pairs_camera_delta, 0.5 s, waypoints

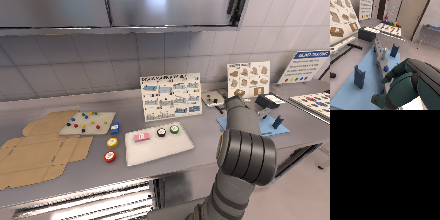R 391 36 677, 0 39 92, 100 -1 1, 16, tips 13 20 105, 13 59 105, 5 37 62. Base. Camera 565, 0 -80 -61

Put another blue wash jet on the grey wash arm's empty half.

position x=+0 y=+0 z=+0 grip=+1 thumb thumb_x=+0 thumb_y=+0 thumb_z=+0 index index_x=+0 index_y=+0 index_z=+0 middle middle_x=+0 middle_y=+0 middle_z=+1 | base forward=+10 left=+143 turn_left=-0.1
